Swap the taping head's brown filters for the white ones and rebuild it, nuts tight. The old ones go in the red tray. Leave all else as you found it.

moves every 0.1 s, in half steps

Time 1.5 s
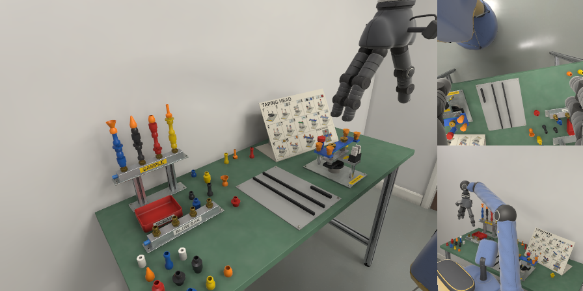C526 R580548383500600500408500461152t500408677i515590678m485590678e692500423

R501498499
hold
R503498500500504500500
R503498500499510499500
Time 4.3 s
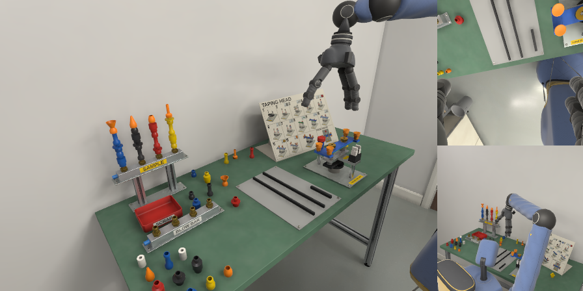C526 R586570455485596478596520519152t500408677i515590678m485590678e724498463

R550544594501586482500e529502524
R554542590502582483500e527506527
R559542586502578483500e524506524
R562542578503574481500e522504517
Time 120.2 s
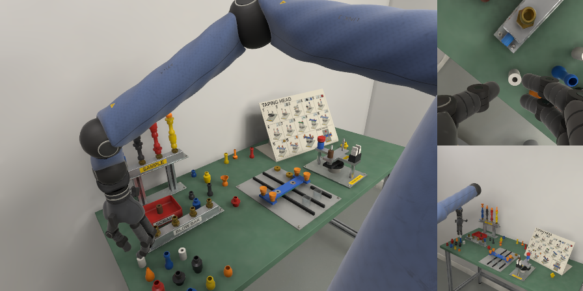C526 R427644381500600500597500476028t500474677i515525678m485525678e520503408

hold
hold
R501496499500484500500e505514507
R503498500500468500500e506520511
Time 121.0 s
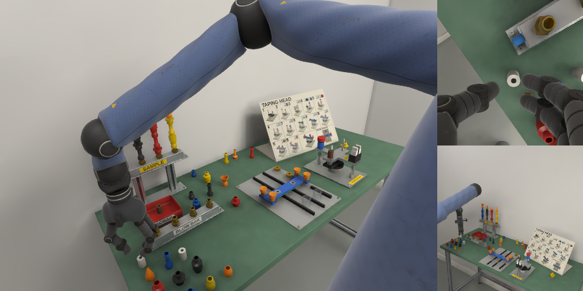C526 R428644381500600500600500508028t500474677i515525678m485525678e520502408

R504498498500462500500e508520512
R506500500500464500500
R504496501501464501500
R503496497501466501500
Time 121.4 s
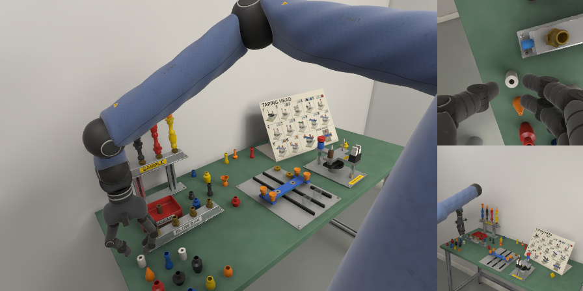C526 R429644382500600500594500535028t500474677i515525678m485525678e521502409

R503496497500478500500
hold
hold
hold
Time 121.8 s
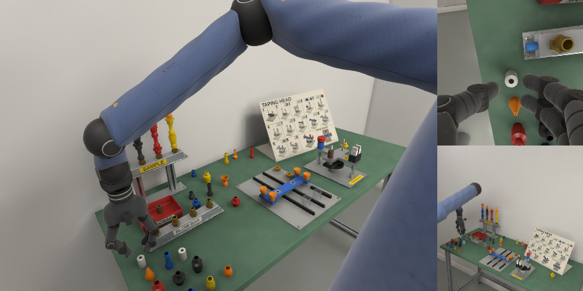C526 R429644382500600500590500544028t500474677i515525678m485525678e521501408

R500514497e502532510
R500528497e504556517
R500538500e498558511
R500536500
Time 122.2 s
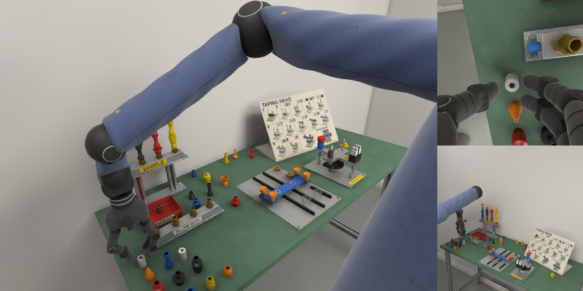C526 R429649382500600499590500544028t500474677i515525678m485525678e521509410

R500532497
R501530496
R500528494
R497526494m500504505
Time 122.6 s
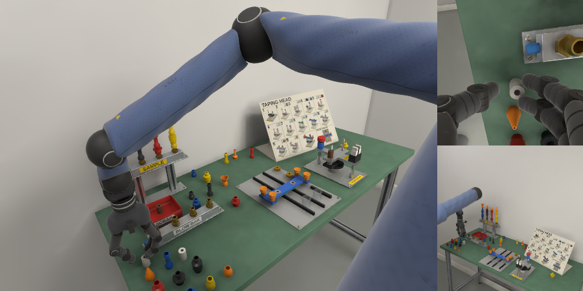C526 R429651382501600500590499544026t500474677i515525678m485521673e520511410

Rm500505507
Rm500506508
R497520494m500507508
R497504494m500508508
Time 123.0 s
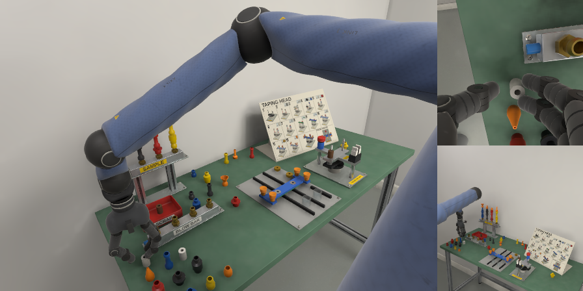C526 R429651382502600500590498544026t500474677i515525678m485522675e519511409

R498484493
R500468494m500508506
R503458497
R503466497m500498498
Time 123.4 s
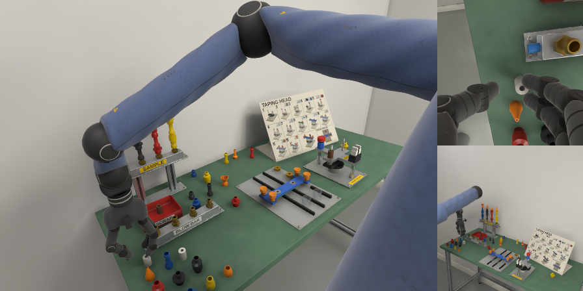C526 R428647382500600500590500544030t500474677i515525678m485530682e521507410

Rm500495496
Rm500495496
hold
hold
